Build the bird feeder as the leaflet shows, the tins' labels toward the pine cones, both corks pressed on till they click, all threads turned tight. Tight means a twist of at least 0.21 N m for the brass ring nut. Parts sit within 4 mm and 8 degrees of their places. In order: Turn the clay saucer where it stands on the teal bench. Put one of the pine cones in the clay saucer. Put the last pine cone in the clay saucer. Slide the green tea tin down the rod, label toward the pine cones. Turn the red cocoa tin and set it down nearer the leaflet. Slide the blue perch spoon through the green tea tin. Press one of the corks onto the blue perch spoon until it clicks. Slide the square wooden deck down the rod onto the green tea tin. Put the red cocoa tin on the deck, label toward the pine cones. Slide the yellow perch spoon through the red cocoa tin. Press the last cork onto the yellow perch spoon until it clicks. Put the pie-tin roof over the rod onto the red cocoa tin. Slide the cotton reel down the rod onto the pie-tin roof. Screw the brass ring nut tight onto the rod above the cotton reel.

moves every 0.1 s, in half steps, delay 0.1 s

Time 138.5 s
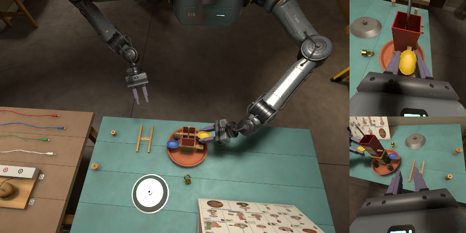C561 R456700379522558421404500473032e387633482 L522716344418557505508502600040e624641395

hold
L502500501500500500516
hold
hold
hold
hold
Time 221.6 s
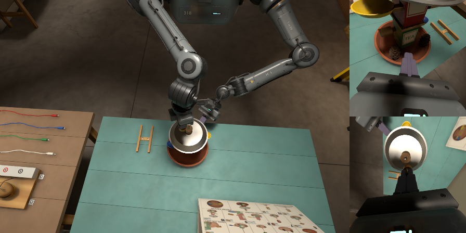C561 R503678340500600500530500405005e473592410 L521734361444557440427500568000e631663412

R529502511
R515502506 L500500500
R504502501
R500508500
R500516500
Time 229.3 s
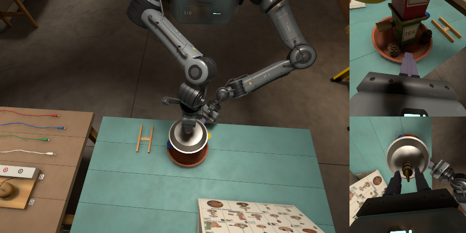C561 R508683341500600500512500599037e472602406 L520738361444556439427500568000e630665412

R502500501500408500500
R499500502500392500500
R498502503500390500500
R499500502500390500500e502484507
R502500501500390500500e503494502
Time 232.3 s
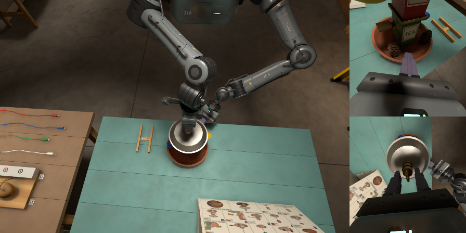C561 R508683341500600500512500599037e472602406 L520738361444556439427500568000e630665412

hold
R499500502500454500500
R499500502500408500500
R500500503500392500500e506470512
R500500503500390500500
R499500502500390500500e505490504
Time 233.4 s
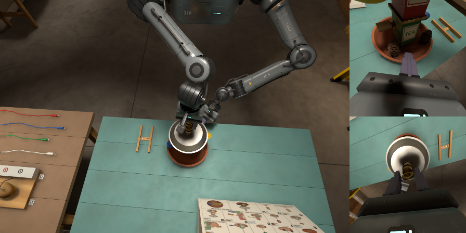C561 R508683342500600500401500489037e473597408 L520738361444556439427500568000e630665412

R499500502500390500500e501502498
R499502502500404500500e501502498
R500502500500482500500
R500502500500564500500
R499500502500602500500 L502520504
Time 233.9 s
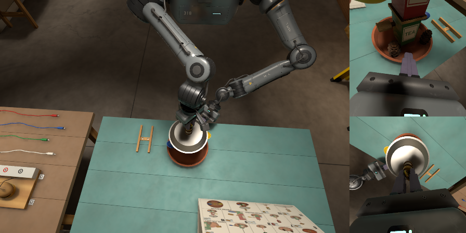C561 R508683342500600500416500446006e473599407 L520738361444556439427500568000e630666412

R499500502500610500500e495516494
R499500502500610500500e498508496
R499500502500610500500e497504498
R499500502500610500500e497500500
R499500502500610500500e499498502
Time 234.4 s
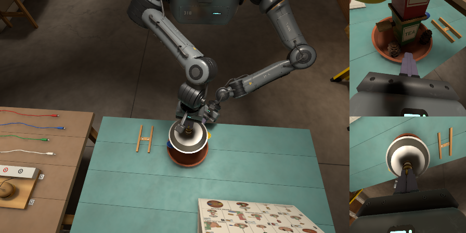C561 R508683342500600500410500544005e472601406 L520738361443556439427500568000e630665413

R499500502500610500500e497500500
R497500500500610500500e497500500
R497500500500610500500e496496502
R499500502500602500532
R499500502500566500500e496504499
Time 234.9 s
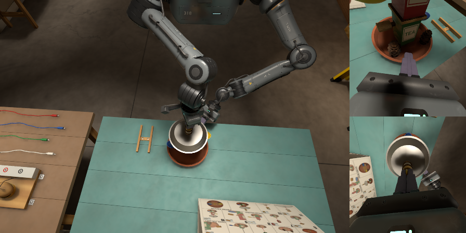C561 R509683341500600500492500600005e472602406 L520738361443556439427500568000e630666413

R498500503500526500500
hold
hold
hold
R500502500
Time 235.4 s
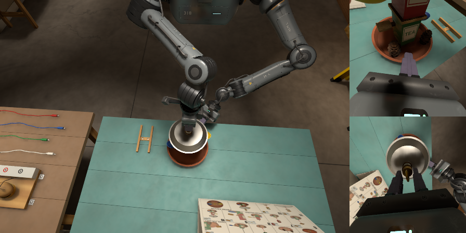C561 R508683342500600500512500599037e471602406 L520738361444556439427500568000e630666413

hold
hold
hold
R499500502500454500500
R499500502500408500500
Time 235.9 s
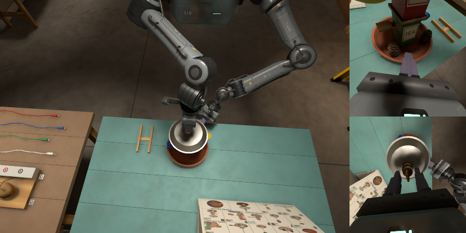C561 R508683341500600500498500600037e472601406 L520738361444556439427500568000e630666413

R499500502500392500500
R500502503500390500500
R500500503500390500500
R499500502500390500500e503494502
R499502502500390500500e500506497
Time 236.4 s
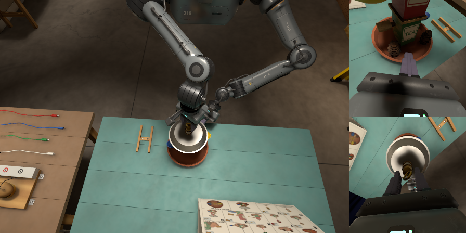C561 R508683342500600500413500549037e473596408 L520738361444556439427500568000e630666413

R500502500500390500500e501504498
R499500502500390500500e503498500
R499500502500390500463e500500500
R499502502500390500500e500502500
R499502502500404500500e500506497
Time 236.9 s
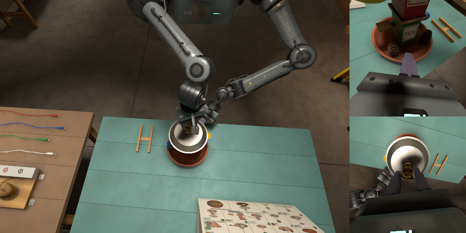C561 R508683341500600500414500450037e473597408 L520738361444556439427500568000e630666413

R500500503500482500500
R499500502500564500500
R500500500500602500500
R499502502500610500500e500516493
R499502502500610500500e500508497
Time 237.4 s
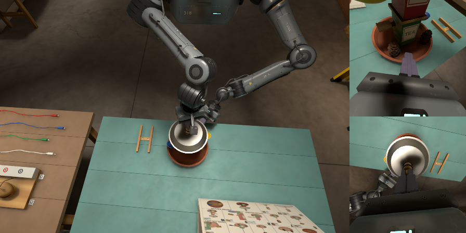C561 R508683342500600500400500494005e472601406 L520738361444556439427500568000e630665413

R499502502500610500500e498502499
R499502502500610500500e500498500
R499502502500610500500e500500500
R499502502500608500500e498502499
R499502502500608500500e498502499
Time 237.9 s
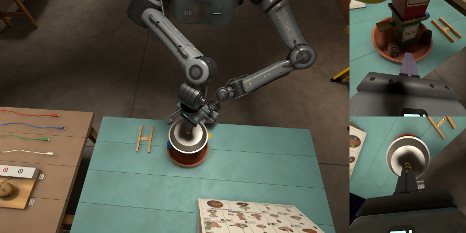C561 R508683341500600500444500583005e472602406 L520738361443556439427500568000e630666413

R499502502500610500500e497500500
R499502502500604500532e497500500
R499502502500566500500
R499502502500526500500
hold
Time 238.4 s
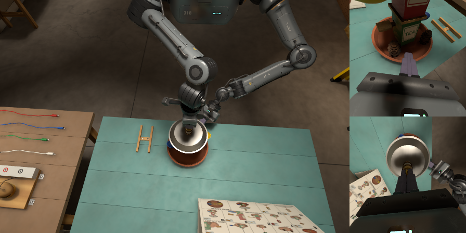C561 R508683341500600500512500599005e472602406 L520738361443556439427500568000e630665413

hold
hold
hold
R499500502
hold
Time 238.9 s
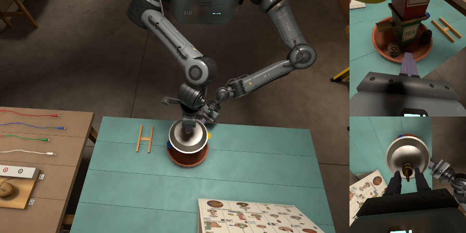C561 R508683341500600500512500599037e472602406 L520738361444556439427500568000e630665413

hold
hold
R500500503500454500500
R500500503500408500500
R499500502500390500500e509470512
R499502502500390500500
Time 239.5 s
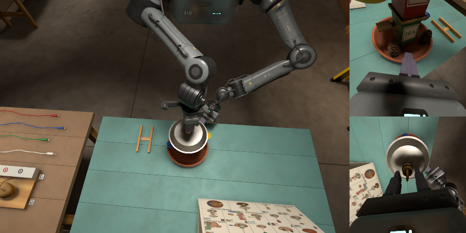C561 R508683342500600500468500595037e472598407 L520738361444556439427500568000e630666413

R499500502500390500500e505490504
R499500502500390500500e500504497
R500502500500390500500e500506497
R500502503500390500500e503500500
R500502503500390500500e502498501
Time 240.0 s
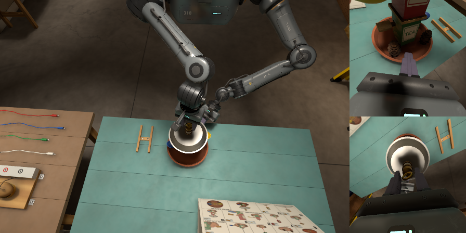C561 R508683341500600500402500520037e473597408 L520738361444556439427500568000e630666413

R499500502500390500463e500500500
R499500502500390500500e503500500
R499502502500406500500e501502498
R499502502500482500500
R499502502500564500500
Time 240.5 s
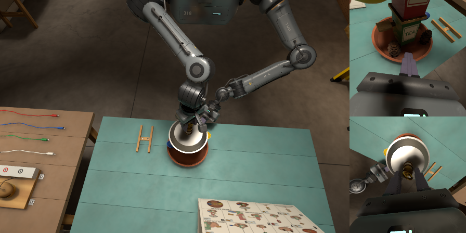C561 R508683342500600500424500435025e473598408 L520738361444556439427500568000e630666413

R499500502500602500500
R499500502500610500500
R499500502500610500500e498510496
R499500502500610500500e502496501
R499500502500610500500e502496501
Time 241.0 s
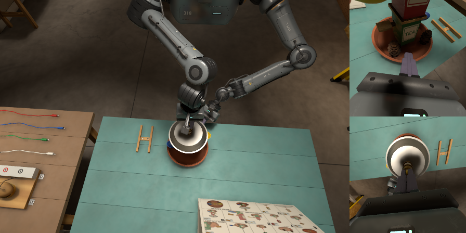C561 R508683342500600500403500525005e472601406 L520738361443556439427500568000e630666413

R499500502500610500500e498502499
R499500502500610500500e498502499
R499500502501610498500e497500500
R499500502500610500500e496498502
R499500502500602500532e497500500
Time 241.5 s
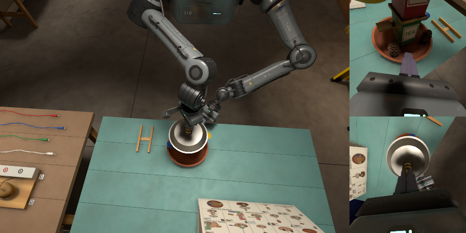C561 R508683341500600500472500596005e472602406 L520738361443556439427500568000e630666413

R499500502501566498500
R499500502500526500500
hold
hold
hold
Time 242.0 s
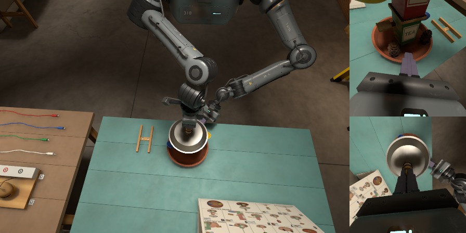C561 R508683341500600500512500599028e472602406 L520738361444556439427500568000e630666413

R499502502
hold
hold
hold
R500500503500454500500
R500500503500408500500
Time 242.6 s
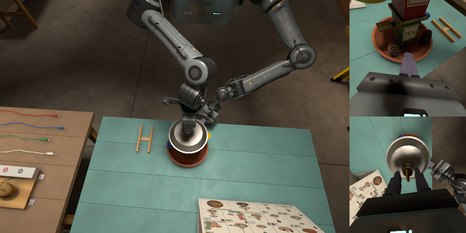C561 R508683342500600500499500600037e472602406 L520738361444556439427500568000e630666413

R499500502500390500500
R499502502500390500500
R499500502500390500500
R499500502500390500500e506492502
R500500503500390500500e500506497
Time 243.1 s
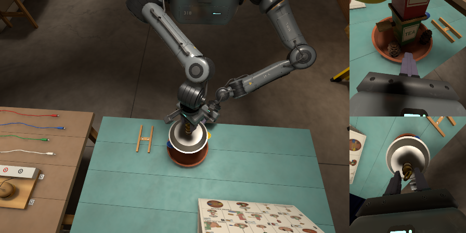C561 R508683342500600500419500558037e473596408 L520738361444556439427500568000e630665413

R500502503500390500500
R499502502500390500500e503500500
R499500502500390500463e505504496
R500502500500390500500e501504498
R499502502500406500500e503500500
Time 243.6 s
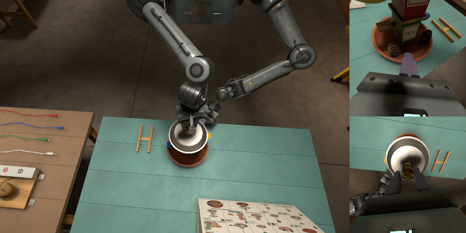C561 R508683342500600500409500459037e473597408 L520738361444556439427500568000e630666413

R499502502500482500500
R499500502500564500500
R500500503500602500500
R499500502500610500500
R499500502500610500500e496514495
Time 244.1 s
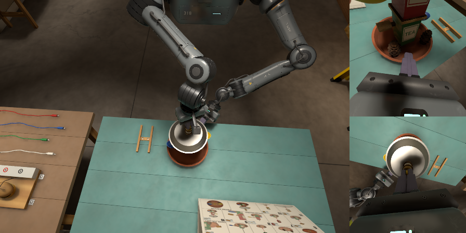C561 R508683341500600500401500483005e472602406 L520738361444556439427500568000e630666413

R499500502500610500500e500498500
R499500502500610500500e499496502
R499500502500608500500e497500500
R499500502500610500500e498502499
R499500502500610500500e497500500
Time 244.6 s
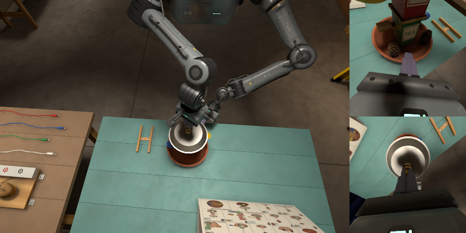C561 R508683341500600500435500576005e472602406 L520738361443556439427500568000e630665413

R499500502500610500500e496498502
R499500502500602500532e499498502
R499500502500566500500
R499500502500526500500
hold
